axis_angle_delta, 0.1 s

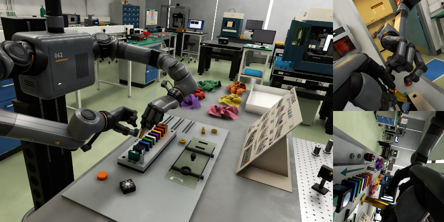R 493 -61 148, 68 59 -43, -59 79 15, 15, tips 18 25 108, 26 68 109, 6 44 75, -13 40 75. L 517 -36 153, -27 -33 -91, 7 93 -36, 1, tips 16 -36 123, 25 -61 125, 6 -45 121, -14 -43 56. Base. Camera 888 -692 545, -38 83 -40, 89 44 7

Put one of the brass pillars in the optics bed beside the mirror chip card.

right position: -0.7 -2.2 0.7; rotation: -0.57 0.66 -0.49 6.3; thumb: 0.0 -0.1 0.0; index: 0.0 0.0 0.0; middle: 0.0 0.0 0.0; ring: 0.0 0.0 -0.7
left position: 0.0 0.0 0.1; rotation: 0.62 -0.34 0.70 0.2; gripper: 0.0; thumb: 0.3 -0.5 -0.1; index: -0.1 1.0 -0.3; middle: 0.0 -0.2 0.1; ring: 0.0 0.0 0.0
base: 0.0 0.0 0.0
